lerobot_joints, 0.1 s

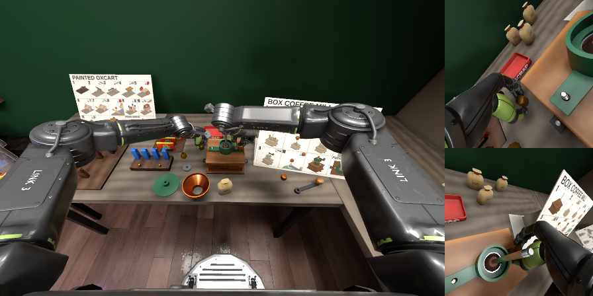R joints 92 13 -100 85 -119 100 -59, 546 -71 113, 1 0 -100, 65 -76 0, 22, tips 15 27 125, 24 64 125, 7 64 125, -10 40 66, -21 39 59. L joints 87 27 -110 74 66 -38 45, 626 110 23, 0 0 -100, -94 34 0, 29, tips 15 -25 124, 24 -69 125, 7 -69 125, -10 -40 66, -21 -39 60. Torso joints 371. Base. Head 0 47. Camera 104 2 560, 69 0 -73, 0 -100 0
{"right_j1.pos": 91.9, "right_j2.pos": 13.0, "right_j3.pos": -99.8, "right_j4.pos": 85.3, "right_j5.pos": -119.2, "right_j6.pos": 100.4, "right_j7.pos": -58.5, "right_grip.pos": 22, "right_thumb_x.pos": 14.8, "right_thumb_y.pos": 27.3, "right_thumb_z.pos": 124.6, "right_index_x.pos": 23.7, "right_index_y.pos": 63.8, "right_index_z.pos": 125.0, "right_middle_x.pos": 6.6, "right_middle_y.pos": 63.8, "right_middle_z.pos": 125.3, "right_ring_x.pos": -10.1, "right_ring_y.pos": 40.0, "right_ring_z.pos": 65.8, "right_little_x.pos": -21.2, "right_little_y.pos": 38.8, "right_little_z.pos": 58.5, "left_j1.pos": 86.9, "left_j2.pos": 26.8, "left_j3.pos": -110.1, "left_j4.pos": 74.5, "left_j5.pos": 65.6, "left_j6.pos": -38.2, "left_j7.pos": 45.0, "left_grip.pos": 31, "left_thumb_x.pos": 15.4, "left_thumb_y.pos": -24.8, "left_thumb_z.pos": 124.3, "left_index_x.pos": 23.9, "left_index_y.pos": -68.8, "left_index_z.pos": 125.2, "left_middle_x.pos": 6.6, "left_middle_y.pos": -69.4, "left_middle_z.pos": 125.2, "left_ring_x.pos": -9.8, "left_ring_y.pos": -40.4, "left_ring_z.pos": 65.7, "left_little_x.pos": -21.5, "left_little_y.pos": -39.4, "left_little_z.pos": 59.9, "t1.pos": 371.0, "forward.pos": 0.0, "left.pos": 0.0, "turn_left.pos": 0.0, "pan.pos": 0.2, "tilt.pos": 46.6}

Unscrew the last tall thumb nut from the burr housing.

{"right_j1.pos": 92.0, "right_j2.pos": 13.2, "right_j3.pos": -100.0, "right_j4.pos": 85.9, "right_j5.pos": -119.3, "right_j6.pos": 100.0, "right_j7.pos": -58.8, "right_grip.pos": 19, "right_thumb_x.pos": 15.4, "right_thumb_y.pos": 29.2, "right_thumb_z.pos": 124.1, "right_index_x.pos": 23.7, "right_index_y.pos": 61.8, "right_index_z.pos": 125.0, "right_middle_x.pos": 6.2, "right_middle_y.pos": 61.5, "right_middle_z.pos": 125.3, "right_ring_x.pos": -10.2, "right_ring_y.pos": 40.2, "right_ring_z.pos": 66.5, "right_little_x.pos": -21.0, "right_little_y.pos": 38.7, "right_little_z.pos": 59.1, "left_j1.pos": 87.0, "left_j2.pos": 26.8, "left_j3.pos": -110.1, "left_j4.pos": 74.6, "left_j5.pos": 65.6, "left_j6.pos": -38.2, "left_j7.pos": 45.1, "left_grip.pos": 30, "left_thumb_x.pos": 15.6, "left_thumb_y.pos": -25.2, "left_thumb_z.pos": 124.4, "left_index_x.pos": 23.9, "left_index_y.pos": -68.8, "left_index_z.pos": 125.2, "left_middle_x.pos": 6.5, "left_middle_y.pos": -68.8, "left_middle_z.pos": 125.1, "left_ring_x.pos": -9.9, "left_ring_y.pos": -40.5, "left_ring_z.pos": 65.3, "left_little_x.pos": -21.2, "left_little_y.pos": -39.4, "left_little_z.pos": 60.0, "t1.pos": 371.0, "forward.pos": -0.1, "left.pos": 0.1, "turn_left.pos": 0.0, "pan.pos": 0.2, "tilt.pos": 46.6}
